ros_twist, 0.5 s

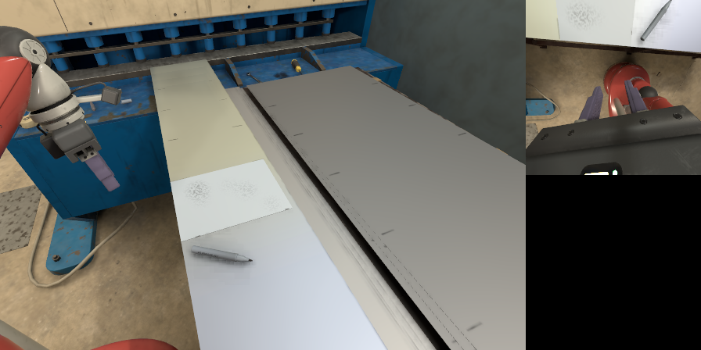R 209 273 160, 19 -14 -97, 28 -94 19, 40. Camera 354 -191 506, 24 70 -67, 94 -35 -2

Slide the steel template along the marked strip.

twist: {linear: {x: 0.061, y: -0.011, z: -0.006}, angular: {x: -0.30, y: -0.29, z: 0.53}}
gripper: {position: 0.040}
